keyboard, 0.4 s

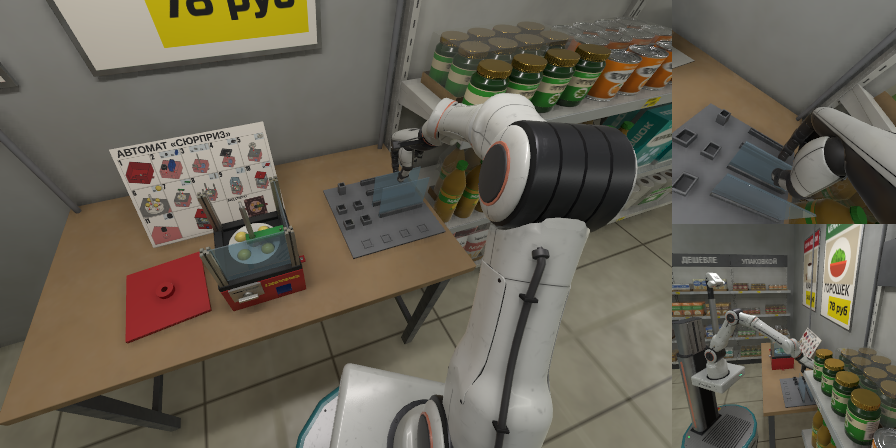R 202 601 716, 0 100 1, -24 -1 97, 3, tips 21 48 176, 22 84 178, 9 62 106, -14 58 94, -31 56 84. Base. Camera 722, 0 77 64, 100 0 0

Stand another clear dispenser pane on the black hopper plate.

> x3 thumb 0 4 1 index 1 -6 0
